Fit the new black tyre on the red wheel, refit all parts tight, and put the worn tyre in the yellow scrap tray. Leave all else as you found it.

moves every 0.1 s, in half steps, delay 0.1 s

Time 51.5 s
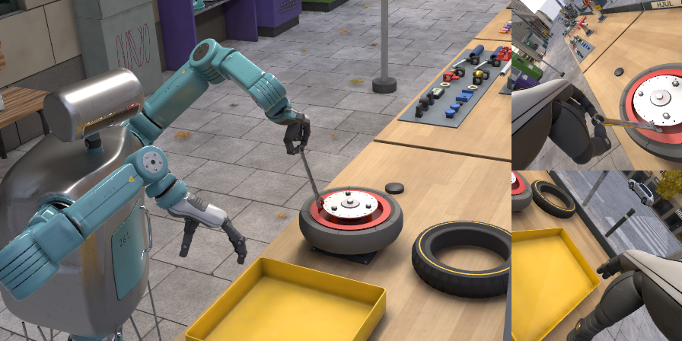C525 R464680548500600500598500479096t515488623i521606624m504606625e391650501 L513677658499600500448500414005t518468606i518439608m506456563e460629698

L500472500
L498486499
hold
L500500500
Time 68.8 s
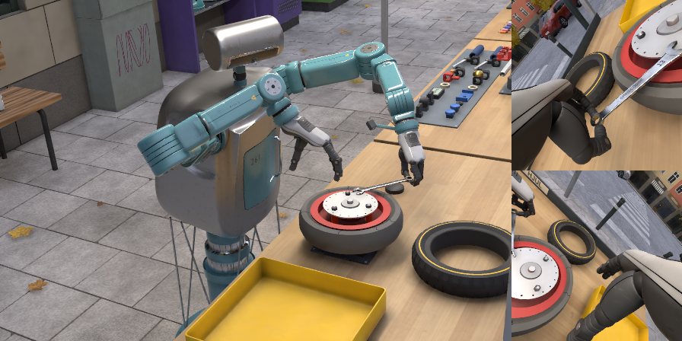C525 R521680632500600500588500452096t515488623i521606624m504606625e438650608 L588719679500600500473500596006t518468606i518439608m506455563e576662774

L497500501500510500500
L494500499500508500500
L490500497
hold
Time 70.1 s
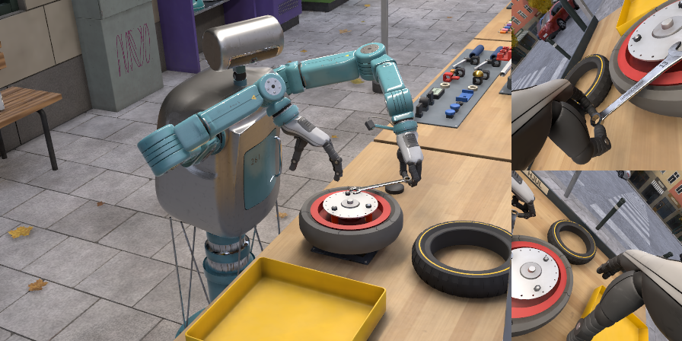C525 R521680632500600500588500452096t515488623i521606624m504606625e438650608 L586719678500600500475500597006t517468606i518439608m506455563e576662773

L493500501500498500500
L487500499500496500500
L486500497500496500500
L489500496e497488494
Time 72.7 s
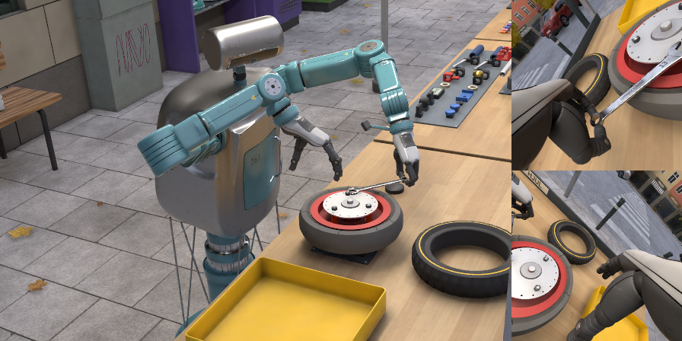C525 R521680632500600500588500452096t515488623i521606624m504606625e438650608 L585719679500600500472500596006t517468606i518439608m506455563e576661774

L499498497
L496498495
L494500494
L494500494
L495500497
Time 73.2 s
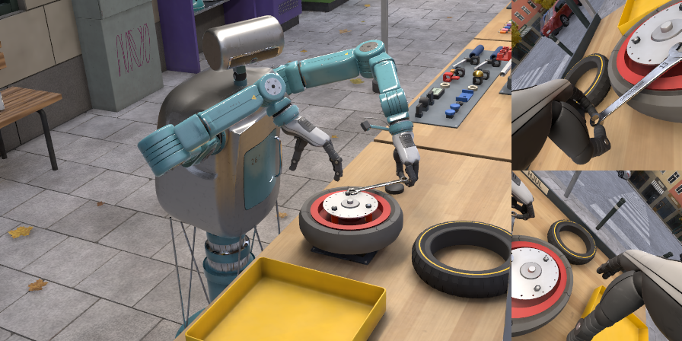C525 R521680632500600500588500452096t515488623i521606624m504606625e438650608 L584719678500600500472500596006t517468606i518439608m506455563e576660773

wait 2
L502500501t502497498
L507500504
L510500508
L513500509
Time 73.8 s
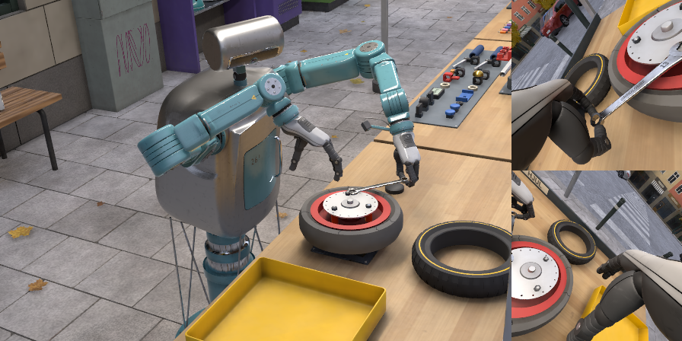C525 R521680632500600500588500452096t515488623i521606624m504606625e438650608 L585719678500600500472500596006t518468606i518439608m506455563e576661774

hold
hold
hold
L503500499501506498500
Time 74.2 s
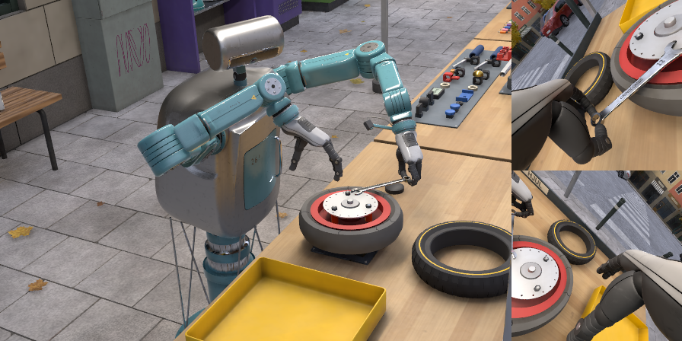C525 R521680632500600500588500452096t515488623i521606624m504606625e438650608 L586719679500600500472500596006t519468606i518440608m506455563e576661775

L505498498501512498500
L499500497
L493500496500504500500
L493500496
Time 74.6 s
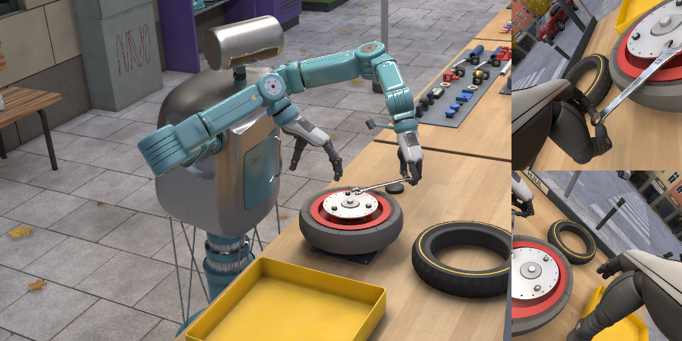C525 R521680632500600500588500452096t515488623i521606624m504606625e438650608 L587719679501600500477500597006t519468606i518440608m506455563e576662774

hold
hold
L505500503
L508500507500502500500
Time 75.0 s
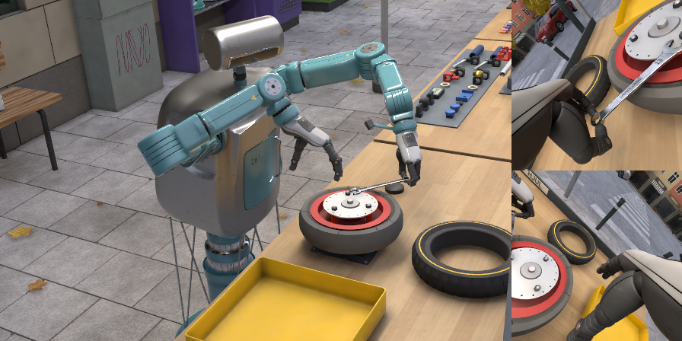C525 R521680632500600500588500452096t515488623i521606624m504606625e438650608 L586719679501600500478500597006t519468606i518440608m506455563e576662774

L503500504
L496500498
L493500496
hold
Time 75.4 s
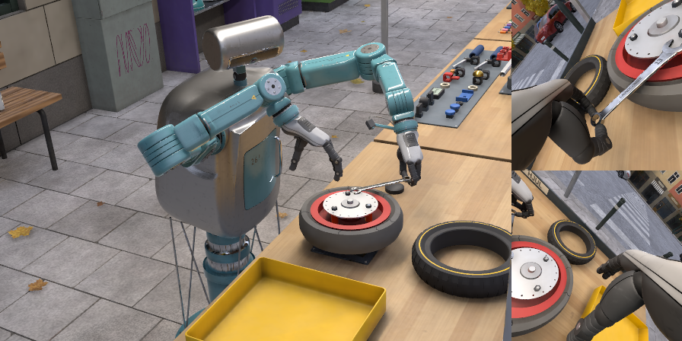C525 R521680632500600500588500452096t515488623i521606624m504606625e438650608 L586719679500600500478500598006t519468606i518440608m506455563e576663774

hold
hold
L496498495500502500500
L490498492
L489500491
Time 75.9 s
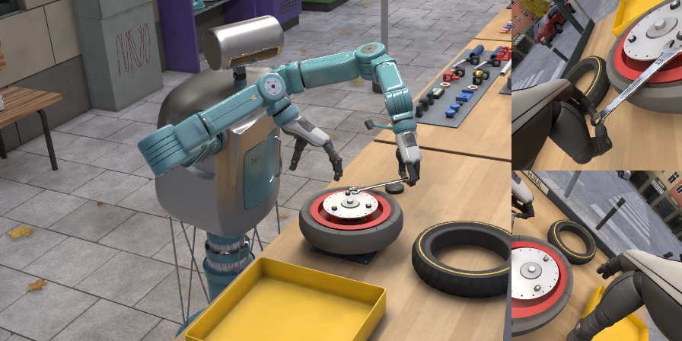C525 R521680632500600500588500452096t515488623i521606624m504606625e438650608 L585719678500600500479500598006t519468606i518440608m506455563e576663774

L489500494
hold
L494500499
hold
hold
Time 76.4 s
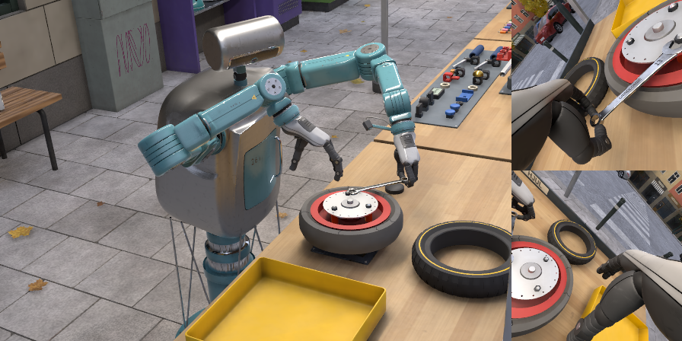C525 R521680632500600500588500452096t515488623i521606624m504606625e438650608 L584719678501600500479500598006t518468606i518439608m506455563e576662773

L500500500
L504500502
hold
hold
L502500501
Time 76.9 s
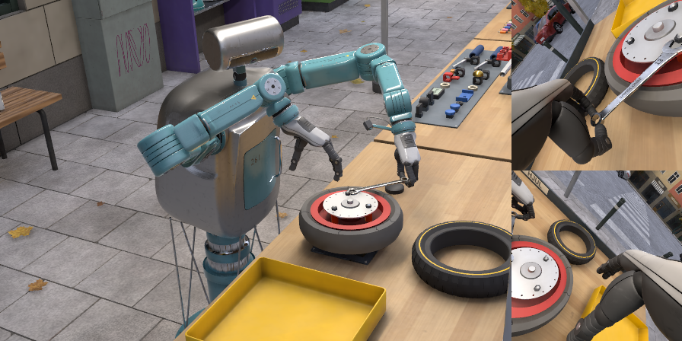C525 R521680632500600500588500452096t515488623i521606624m504606625e438650608 L585719678500600500479500598006t519468606i518440608m506455563e576663773

hold
L501498503
L499498506500498500500e499490506
L498500508500494500500
L494500503
L492500498
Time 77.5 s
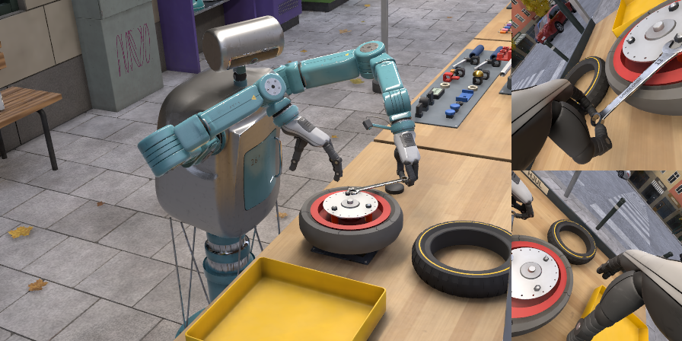C525 R521680632500600500588500452096t515488623i521606624m504606625e438651608 L585719679500600500477500597006t519468606i518440608m506455563e576661774

Lt499497498i502507496
L495500497
hold
hold
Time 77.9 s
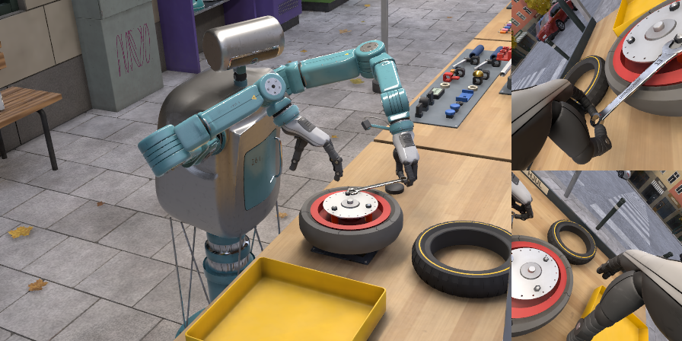C525 R521680632500600500588500452096t515488623i521606624m504606625e438651608 L584719679500600500476500597006t518468606i519440608m506455563e576661774

L500500500
L504500502
L504500502
hold
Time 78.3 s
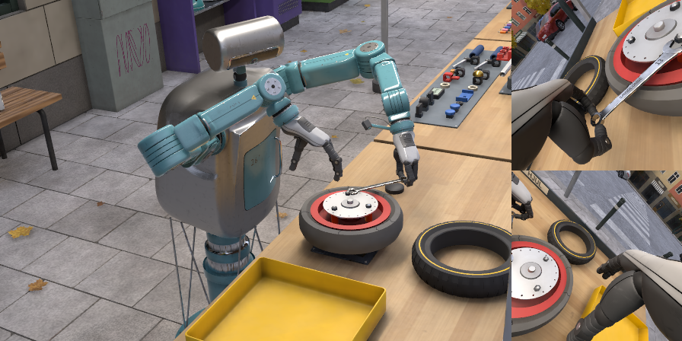C525 R521680632500600500588500452096t515488623i521606624m504606625e438651608 L585719679500600500477500597006t518468606i519440608m506455563e576661774

hold
L498500499
L497500496
L494500494
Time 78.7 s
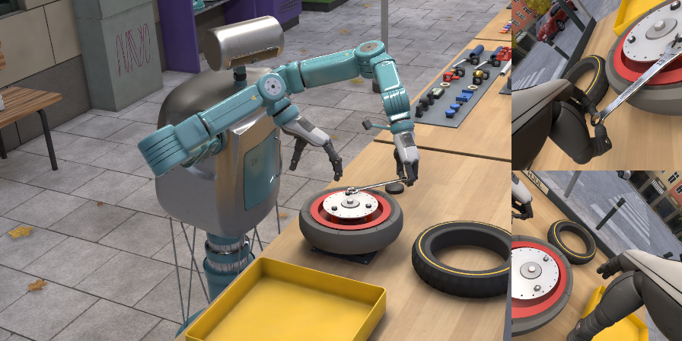C525 R521680632500600500588500452096t515488623i521606624m504606625e438651608 L585719679500600500477500597006t518468606i519440608m506455563e576661774

L492498493
hold
hold
hold
L499500502
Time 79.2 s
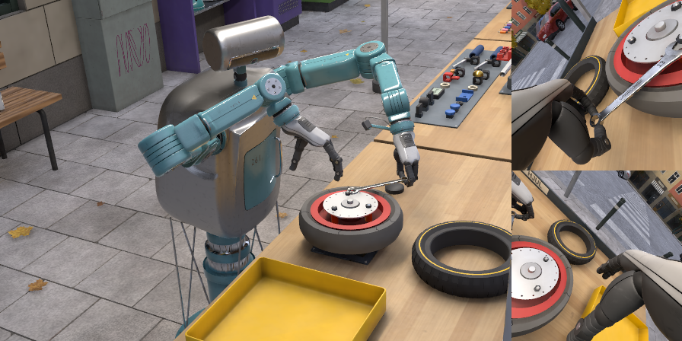C525 R521680632500600500588500452096t515488623i521606624m504606625e438651608 L584719678500600500476500597006t517468606i519440608m506455563e576661774

L506500506
L510500508
L512500507
L509500505
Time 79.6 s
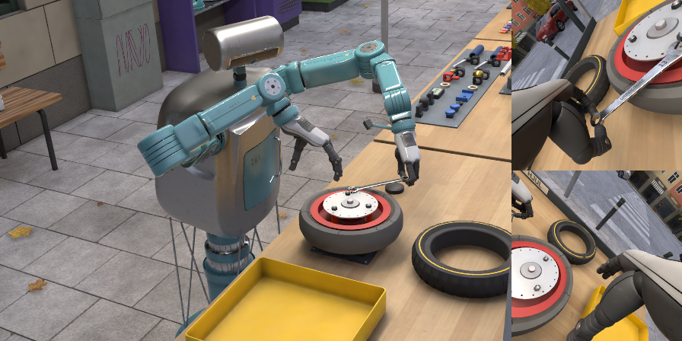C525 R521680632500600500588500452096t515488623i521606624m504606625e438651608 L586719679500600500477500597006t518468606i519440608m506455563e576662775

hold
hold
hold
L504500497500496500500
L507500495500492500500
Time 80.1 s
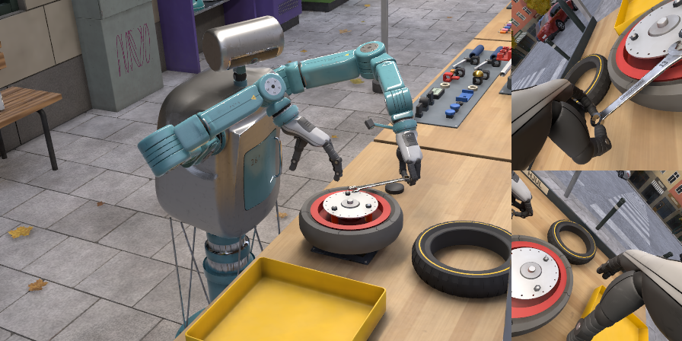C525 R521680632500600500588500452096t515488623i521606624m504606625e438651608 L587719680500600500476500597006t518468606i519440608m506455563e576662775

L501500494500494500500
L494500494
Lt501496498i500507497
hold
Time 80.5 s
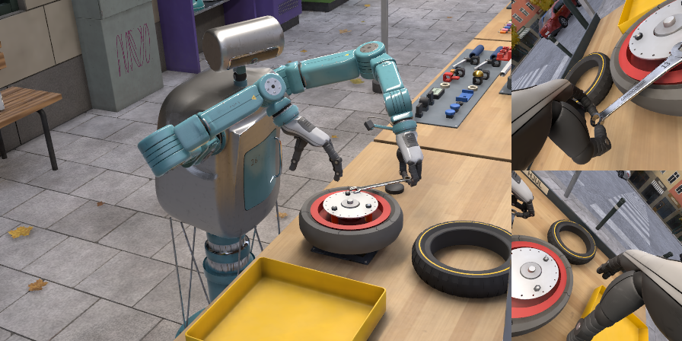C525 R521680632500600500588500452096t515488623i521606624m504606625e438651608 L586719679500600500473500596006t518468606i519440608m506455563e576662774

hold
L504500502500496500500
L506500501500494500500
L501500498
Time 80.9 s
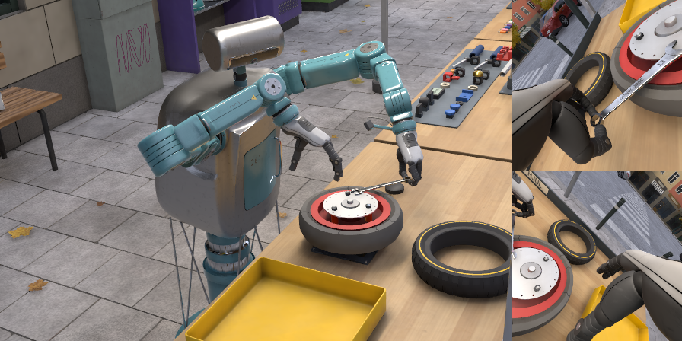C525 R521680632500600500588500452096t515488623i521606624m504606625e438651608 L587719679500600500471500596006t518468607i518440608m506455563e576661774

L495498497
L493498496
L496500498
hold
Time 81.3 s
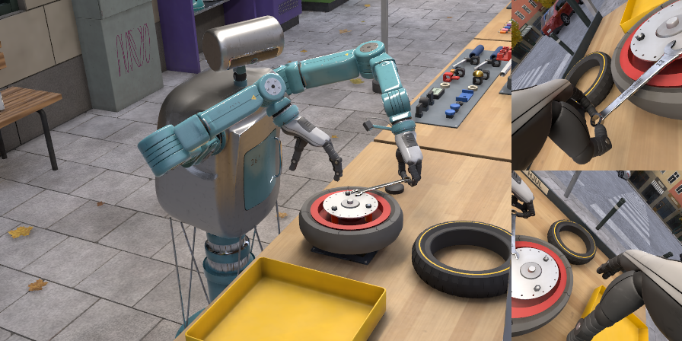C525 R521680632500600500588500452096t515488623i521606624m504606625e438651608 L586719678500600500471500596006t518468607i518440608m506455563e576661773

hold
L502504501
L501508503500502500500
L504506505500508500500
L505500507500512500500e501500507
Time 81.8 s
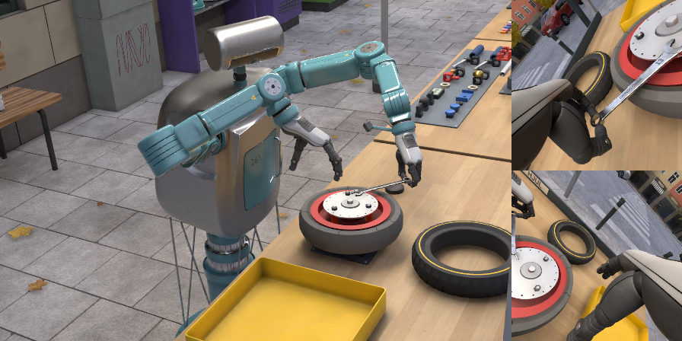C525 R521680632500600500588500452096t515488623i521606624m504606625e438651608 L586720679500600500472500596006t518468607i518440608m506455563e576662774

L501496503
L494492499
L493494496
hold
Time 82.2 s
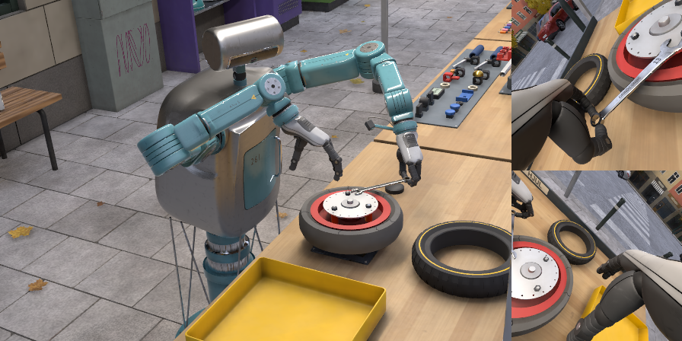C525 R521680632500600500588500452096t515488623i521606624m504606625e438650608 L586719679500600500476500597006t519468607i518440608m506455563e576661774

hold
L500500500
hold
L504500502500504500500
L507500504500506500500
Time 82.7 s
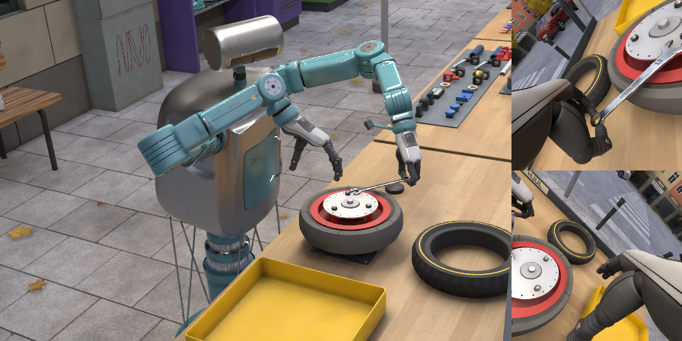C525 R521680632500600500588500452096t515488623i521606624m504606625e438650608 L586719679500600500477500597006t519468607i518440608m506455563e576661774

L504500502500506500500
L496500498
L495500497
L496500498
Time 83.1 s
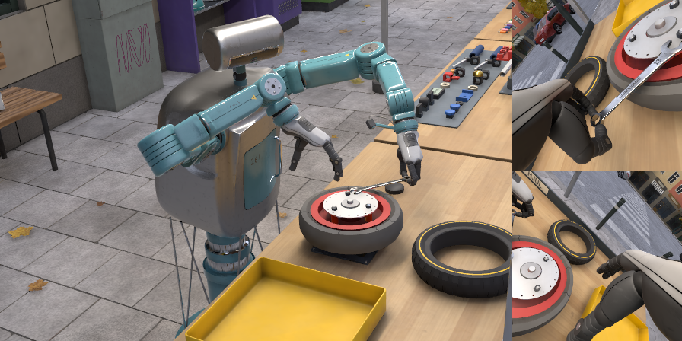C525 R521680632500600500588500452096t515488623i521606624m504606625e438650608 L586719679500600500480500598006t519468607i518440608m506455563e576662774

hold
hold
L493500496
L487500495500498500500
L487500495
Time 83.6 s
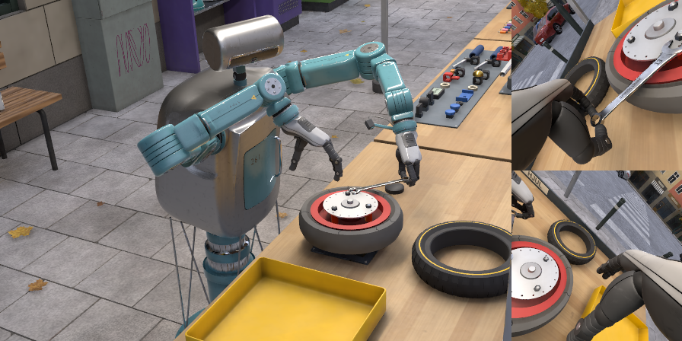C525 R521680632500600500588500452096t515488623i521606624m504606625e438650608 L585719678500600500479500598006t519468607i518440608m506455563e576662774

L489500494
hold
L498500499
hold
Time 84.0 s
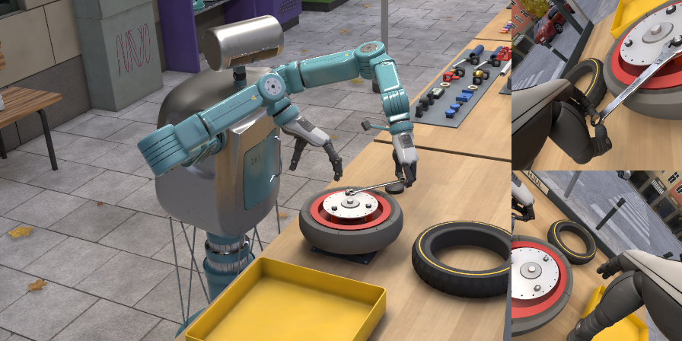C525 R521680632500600500588500452096t515488623i521606624m504606625e438650608 L583719677500600500479500598006t519468607i518440608m506455563e576661773

hold
L498500499
L496500498
hold
L497500501
L495500504500496500500
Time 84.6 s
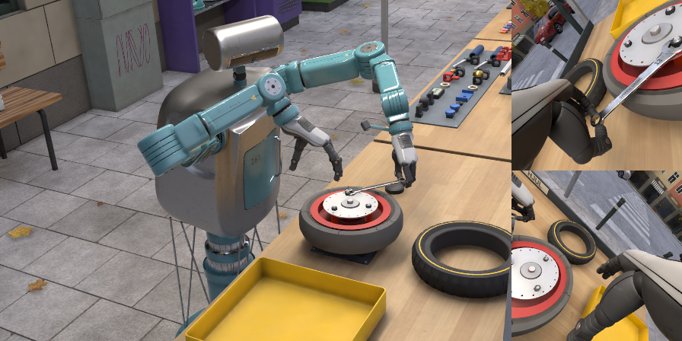C525 R521680632500600500588500452096t515488623i521606624m504606625e438650608 L583719677500600500479500598006t519468607i518440608m506455563e576661773

L495498509500492500500
L494498519500484500500
L489500528500478500500
L483502539502472501500
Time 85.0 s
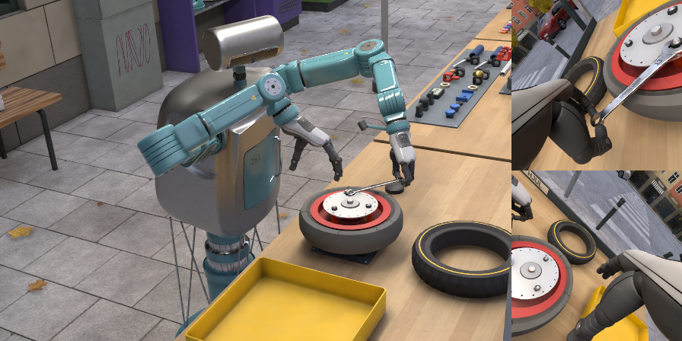C525 R521681632500600500588500452096t515488623i521606624m504606625e438650608 L581719680500600500471500596006t518468606i518440608m506455563e576659776

L478500545502466501500e495472529
L472500546500462500500e494470524
L468500546500462500500
L465500542500462500500
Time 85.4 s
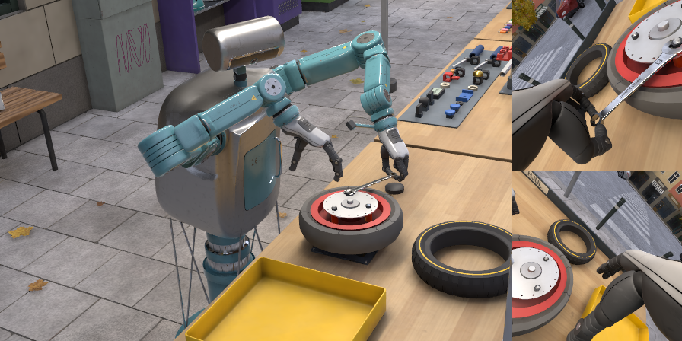C525 R521680632500600500588500452096t515488623i521606624m504606625e438651608 L577719689500600500448500585006t518468607i518440608m506455563e575653781

L464500540500460500500
L462500536500460500500
L459500532500462500500
L457500529502462501500e491480475
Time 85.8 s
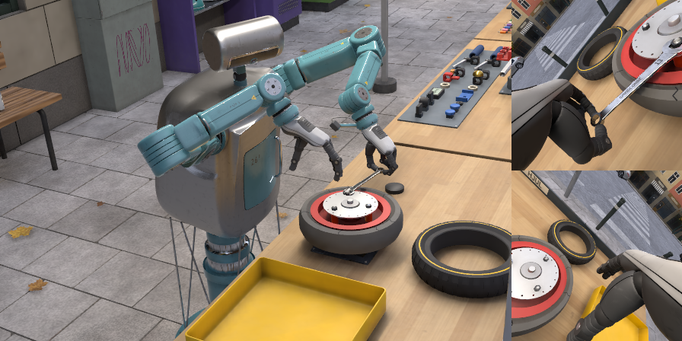C525 R521680632500600500588500452096t515488623i521606624m504606625e438651608 L569719697501600500426501567006t519468607i518440608m506455563e574651781

L453500527502462501500e491480467
L452500524500462500500e487478461
L451500519500462500500
L450500516502462501500
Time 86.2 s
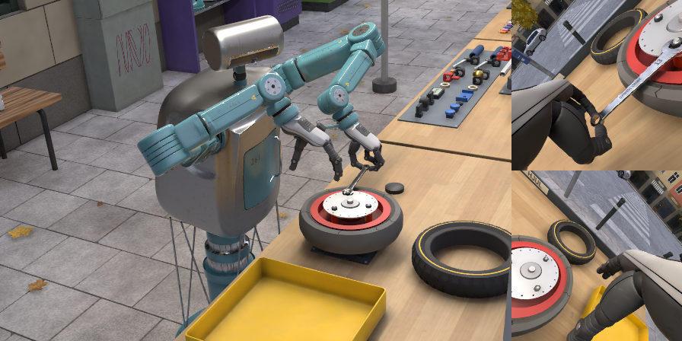C525 R521680632500600500588500452096t515488623i521606624m504606625e438650608 L559719703501600500410501544006t519468607i518440608m506455563e571646773

L448500512502462501500
L448500508500462500500
L450500504500462500500
L462500502499470502500
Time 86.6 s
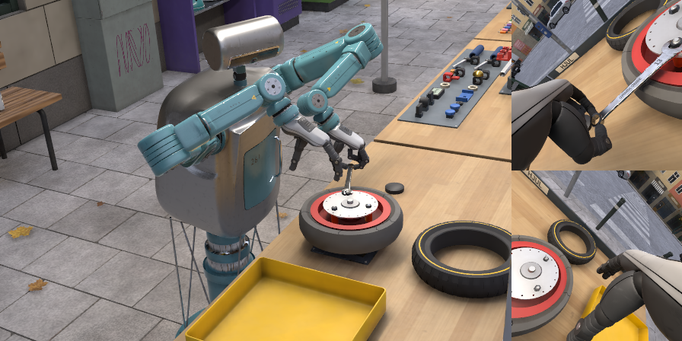C525 R521680632500600500588500452096t515488623i521606624m504606625e438650608 L548719706501600500401501517006t518468607i518440608m506455563e567645760

L475500500499482502500
L493500501502496501500
L505500498502504501500
L507500499500506500500
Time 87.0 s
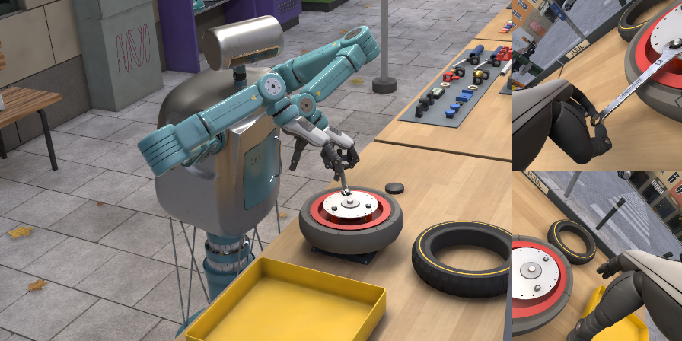C525 R521680632500600500588500452096t515488623i521606624m504606625e438650608 L544719706500600500400500507006t518468607i518440608m506455563e565645757

hold
hold
L500500509
L498500517t499496497i501506497
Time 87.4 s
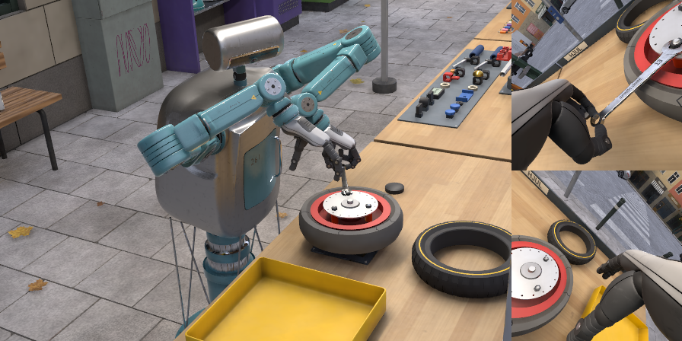C525 R521680632500600500588500452096t515488623i521606624m504606625e438650608 L545719706500600500400500509006t518468607i518440608m506455563e566645758

L496496523e499490513
L496486520e498484517
L497468510e495480518
L497450496e490474515
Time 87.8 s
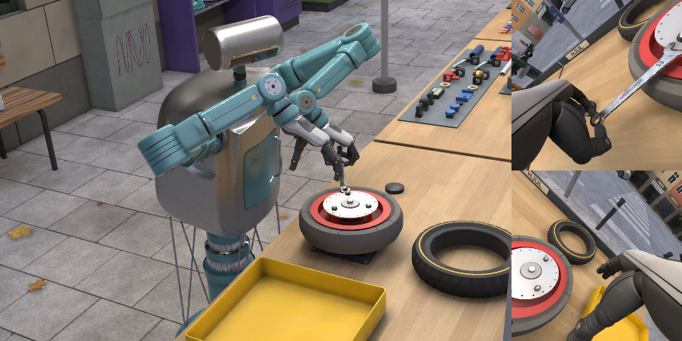C525 R521681632500600500588500452096t515488623i521606624m504606625e438651608 L544717710500600500400500509006t518468606i518439608m506455563e566642761

L498430483e485466515
L498416471e481464510
L497412460e474464497
L497416448
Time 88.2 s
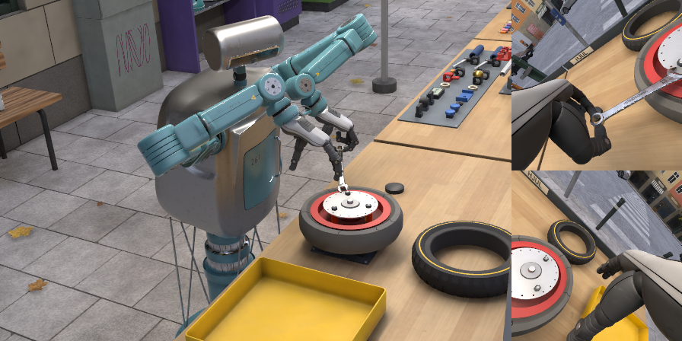C525 R521680632500600500588500452096t515488623i521606624m504606625e438650608 L543701706500600500400500509006t518468606i518439608m506455563e561634763

L495424438e459462475
L494434433e450460470
L495438443e456470471
L497440460e469480481
